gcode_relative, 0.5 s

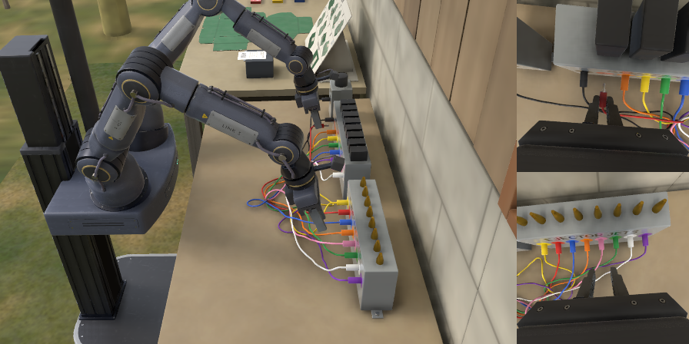R 589 -360 944, 34 0 -94, 0 -100 0, 27. L 619 178 881, 26 0 -97, 0 -100 0, 12. Base. Camera 509 -1261 1741, -5 81 -59, 100 3 -4

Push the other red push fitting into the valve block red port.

T2 G91 G1 X23.0 Y-0.2 Z0.1 A0.2 B-0.4 C0.0 S0.1
